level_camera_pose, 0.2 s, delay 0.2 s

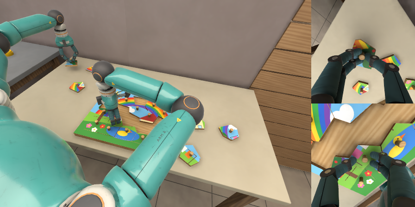R -155 523 430, 0 100 0, 43 0 -90, 30, tips 0 -24 145, 12 24 147, -12 23 147. L -496 497 860, 0 100 0, 91 0 42, 2, tips 0 11 146, 12 -11 147, -12 -6 147. Base. Camera 1325, 4 70 71, 100 -6 0
R461631358500600500543500410030t500500500i500500500m500500500 L376624465500600500591500542002t500500500i500500500m500500500 B500500500

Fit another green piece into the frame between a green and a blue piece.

R467624355500600501542500409031 L393622446500600500600500498001t500499500i500501499m500501499
